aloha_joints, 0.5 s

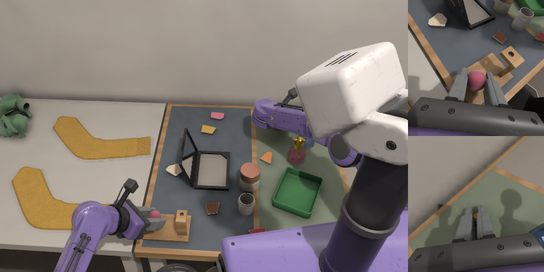R joints 95 -11 19 34 78 74 85, 745 -208 20, 49 -64 -59, -80 -60 0, 11. L joints 137 122 35 132 -65 -69 154, 400 283 43, 40 -62 -68, -84 -54 0, 33. Torso joints 665. Base. Camera -184 234 876, 72 -10 -69, -16 -99 -1
[2.393, 2.122, 0.604, 2.297, -1.129, -1.210, 2.695, 0.35, 1.652, -0.192, 0.326, 0.595, 1.366, 1.286, 1.487, 0.12, 0.665, 0.000, 0.000, 0.000]

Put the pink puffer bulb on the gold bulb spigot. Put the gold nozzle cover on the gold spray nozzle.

[2.439, 2.079, 0.685, 2.330, -1.038, -1.290, 2.614, 0.01, 1.869, -0.116, 0.363, 0.860, 1.402, 1.160, 1.668, 0.00, 0.665, 0.000, 0.000, 0.000]
